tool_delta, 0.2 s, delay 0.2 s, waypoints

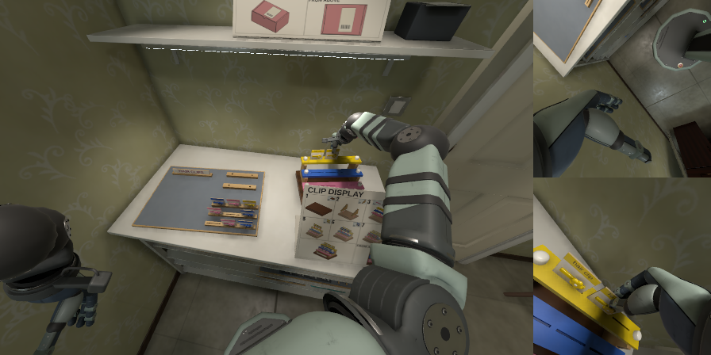R 308 517 652, 6 100 3, 11 -3 99, 0, tips 13 33 105, 20 43 106, 5 45 105, -8 36 47. L -317 381 2, -9 55 -83, 27 -79 -55, 81, tips 13 10 103, 18 -89 104, 3 -90 105, -11 -90 102. Base. Head -26 47. Camera 718, 0 73 68, 100 0 0

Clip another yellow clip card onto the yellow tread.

R495499505499507500500t502511497i499497498m500496498r500500500 L500500500500500500500 B500499500
